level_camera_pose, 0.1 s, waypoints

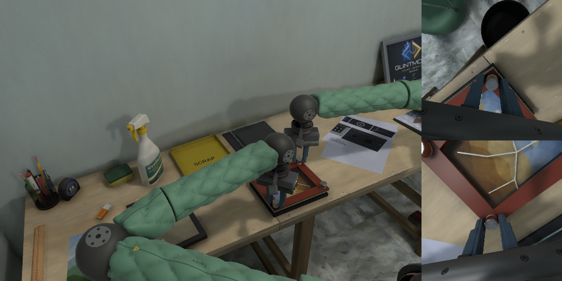R 244 789 910, 0 100 0, -100 0 8, 24. L 133 789 716, 0 100 0, -87 0 49, 27. Camera 844, -5 60 80, 100 9 0
R561697477500600500400500508024 L533697429500600500413500549027

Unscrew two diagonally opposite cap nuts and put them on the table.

R561697477500600500402500520000 L533697429500600500420500560000
